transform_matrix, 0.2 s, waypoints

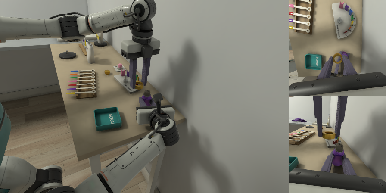R 595 109 21, 19 94 -29, 98 -20 0, 32. L 557 114 109, 1 0 -100, 98 17 1, 40. Base. Camera 333 -380 437, 38 72 -58, 91 -40 10
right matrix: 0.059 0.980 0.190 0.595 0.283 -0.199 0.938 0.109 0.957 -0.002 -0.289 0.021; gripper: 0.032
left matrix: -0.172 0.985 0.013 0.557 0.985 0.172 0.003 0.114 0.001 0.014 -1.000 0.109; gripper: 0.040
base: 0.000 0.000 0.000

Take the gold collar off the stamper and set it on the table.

right matrix: 0.059 0.980 0.190 0.595 0.284 -0.199 0.938 0.109 0.957 -0.002 -0.290 0.021; gripper: 0.000
left matrix: 0.072 0.997 0.001 0.530 0.997 -0.072 -0.002 0.124 -0.002 0.001 -1.000 0.105; gripper: 0.030
